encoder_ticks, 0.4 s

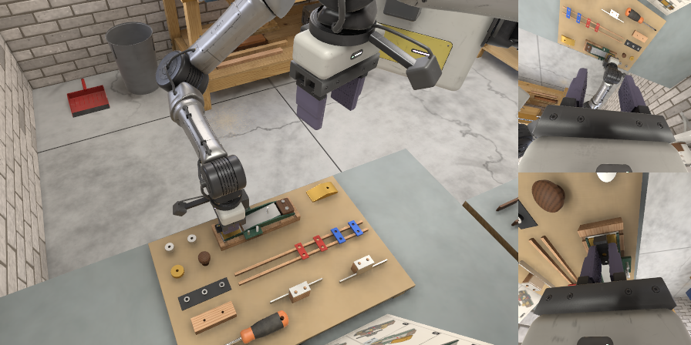R joints 38 38 -64 104 50 -90 92, 443 -185 74, 0 0 -100, -57 -82 0, 16. L joints 118 17 -95 101 116 -88 -29, 439 -1 502, 0 0 -100, 93 -36 0, 52. Torso joints 464. Base. Camera 807 115 808, -56 -33 -76, -52 86 0
2485,2480,1324,3235,2622,1020,3091,16,3388,2246,963,3198,3373,1042,1716,52,464,0,0,2048

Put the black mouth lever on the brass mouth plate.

2480,2481,1323,3232,2616,1032,3087,11,3388,2246,963,3198,3374,1042,1717,52,464,0,0,2048
